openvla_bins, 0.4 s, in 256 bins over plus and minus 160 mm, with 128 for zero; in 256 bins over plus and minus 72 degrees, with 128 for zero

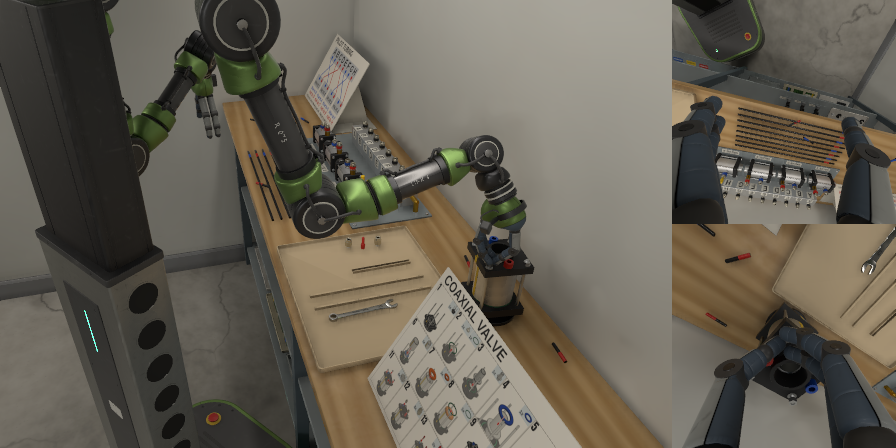R 337 72 1214, -3 83 56, -81 -35 48, 0, tips 0 -7 146, 12 4 146, -12 6 144. L -366 -286 1598, -1 83 55, -44 -50 75, 126, tips 0 75 145, 12 -74 147, -12 -74 147. Base. Camera 1780, 1 -83 -55

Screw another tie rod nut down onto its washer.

126 134 131 128 163 152 0 128 128 128 128 127 127 128 128 128 128 128 128 128 128 128 255 128 128 128 128 128 128 128 128 128 128 128 128
